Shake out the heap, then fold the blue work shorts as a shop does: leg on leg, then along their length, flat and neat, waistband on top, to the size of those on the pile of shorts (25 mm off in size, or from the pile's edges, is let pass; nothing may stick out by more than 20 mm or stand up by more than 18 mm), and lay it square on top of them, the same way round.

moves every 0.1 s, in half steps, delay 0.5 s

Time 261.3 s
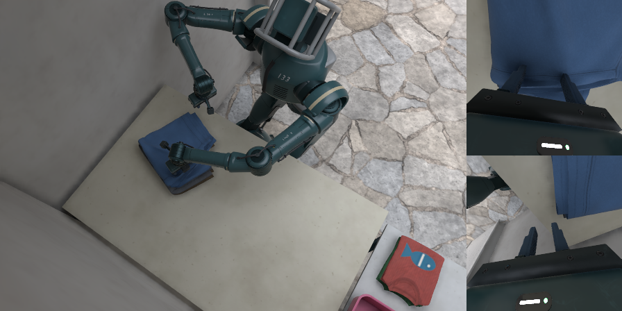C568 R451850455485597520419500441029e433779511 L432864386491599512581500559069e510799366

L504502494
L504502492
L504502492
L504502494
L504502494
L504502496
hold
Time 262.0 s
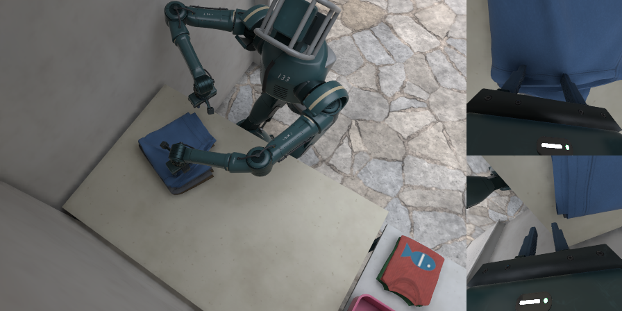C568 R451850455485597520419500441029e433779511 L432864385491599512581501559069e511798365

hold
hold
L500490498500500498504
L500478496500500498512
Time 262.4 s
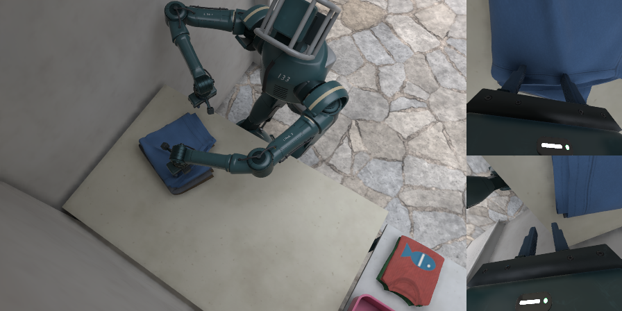C568 R451850455485597520419500441029e433779511 L433864384490599512581501559069e511798364

L500466498500500500500
L498458500500500502510
L488454504504500506500
L480456510506498510511
L472460516508498514500
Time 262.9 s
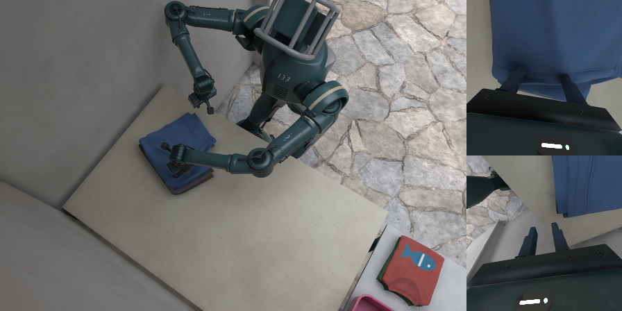C568 R451850455485597520419500441029e433779511 L433862384491599512581500559081e511797364

L466460520508498514510
L462462524508498514500
L462464524506500512500
L466468522504500508500
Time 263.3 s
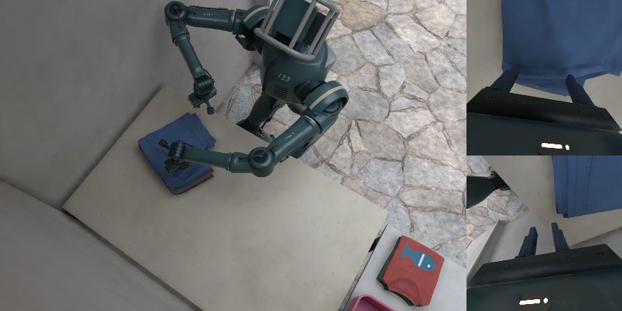C568 R451850455485597520419500441029e433779511 L431853385487598514580502559100e512794363

L468470522
L474478518
L480484514
L490492506
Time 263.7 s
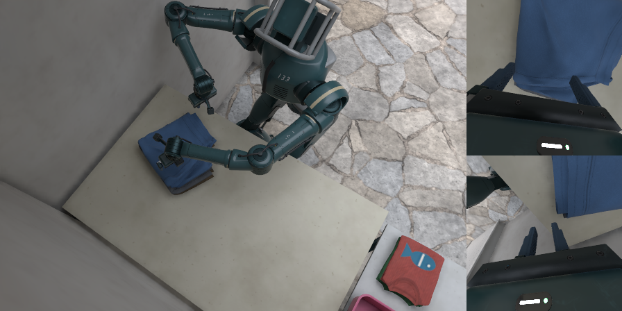C568 R451850455485597520419500441029e433779511 L423844389477595519580507560110e510792366

L496496502
hold
hold
L510500506
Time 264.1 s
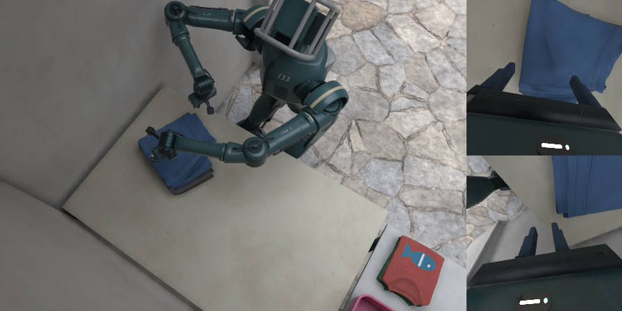C568 R451850455485597520419500441029e433779511 L418840393476595520579507560110e506790372

L524500512
L540500521
L550500527
L556498529
L556498529
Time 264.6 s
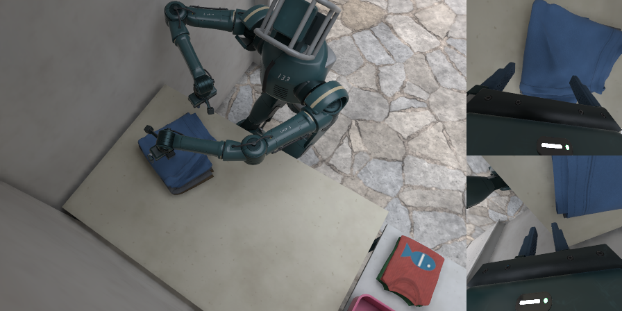C568 R451850455485597520419500441029e433779511 L418839393476595520579507560110e506789372

L546500525500500500500
L534502518
L518500508
L506500502
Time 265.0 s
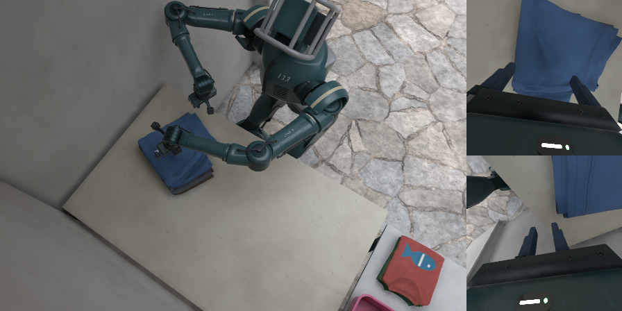C568 R451850455485597520419500441029e433779511 L426839398476595519579508561110e512788363

hold
hold
L510504492498500498492
L522508480496500494477
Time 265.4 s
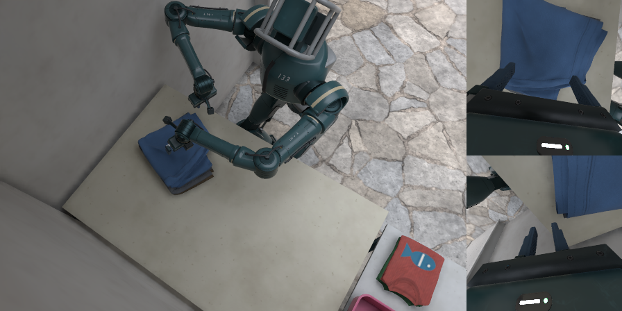C568 R451850455485597520419500441029e433779511 L435839402476595519579508561110e516787359

L536514468496500490500
L542520463494502490472
L545528461494502488500
L540532465492502488475
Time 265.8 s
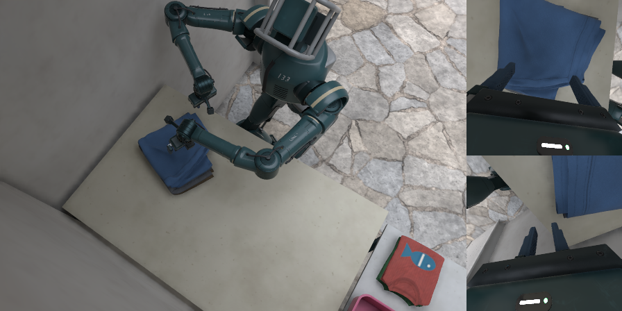C568 R451850455485597520419500441029e433779511 L436840402476595519579508561109e517787359

L536534470492500486500
L532536474492500488479
L526540478494502490500
L522542482496502494481
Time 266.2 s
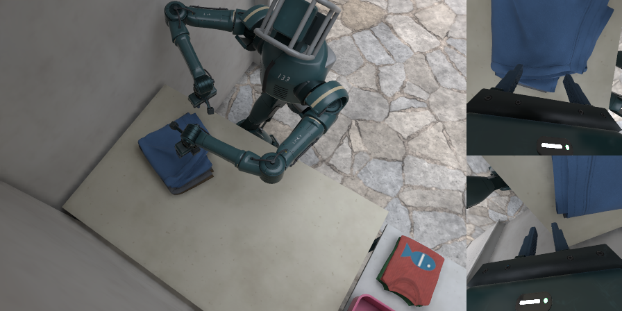C568 R451850455485597520419500441029e433779511 L444843395483597515580504560072e521788354

L518548486498500496500e510514492
L514552490500500498488e508516494
L508544494
L506534496
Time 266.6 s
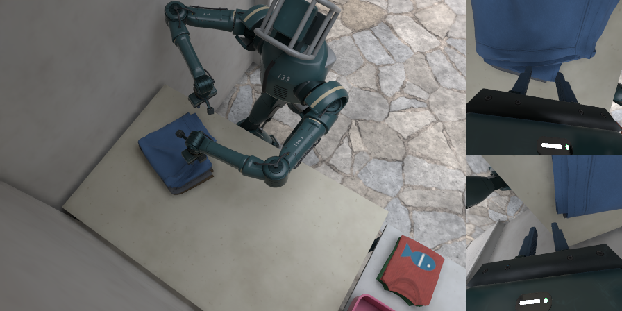C568 R451850455485597520419500441029e433779511 L451851389492599510581501559042e524790352

L502518498
hold
hold
hold
